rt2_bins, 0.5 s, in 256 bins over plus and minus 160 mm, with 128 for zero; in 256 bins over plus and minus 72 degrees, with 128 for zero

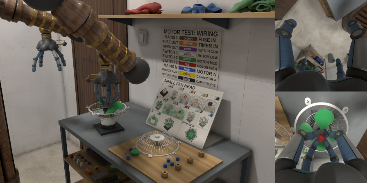R 611 86 170, 0 0 -100, 84 55 0, 24, tips 0 -22 179, 21 0 179, 0 22 179, -22 0 179. L 561 562 324, 0 0 -100, 0 -100 0, 195, tips 0 110 179, 110 0 179, 0 -110 179, -110 0 179. Base. Camera -330 -930 634, 73 62 -28, 64 -77 -1

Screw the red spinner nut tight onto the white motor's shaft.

0 128 129 128 129 127 26 244 128 128 128 128 127 129 129 128 128 128 129 127 128 128 128 128 128 128 0 128 128 128 128 128 128 128 128 128 128 128 128 128 128 128
